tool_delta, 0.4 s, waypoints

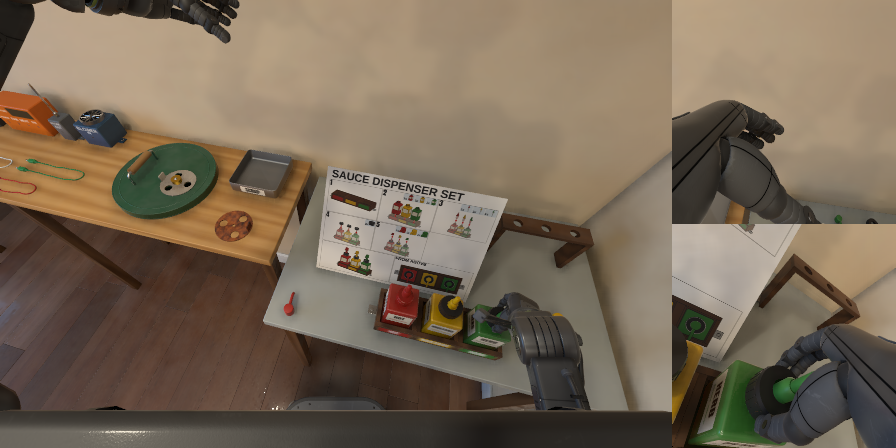R 350 621 189, 0 100 0, 59 0 81, 40, tips 13 13 104, 20 66 105, 5 66 105, -9 36 47, -18 35 43. L -142 157 436, 81 58 7, 11 -2 -99, 81, tips 13 10 103, 18 -89 104, 3 -89 105, -11 -90 102, -24 -88 86. Base. Head 0 55. Camera 768, 0 82 57, 100 0 0

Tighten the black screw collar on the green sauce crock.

R500500499500500500500t500499500i500501500m500501500r500500500l500500500 L500500500 B500500500
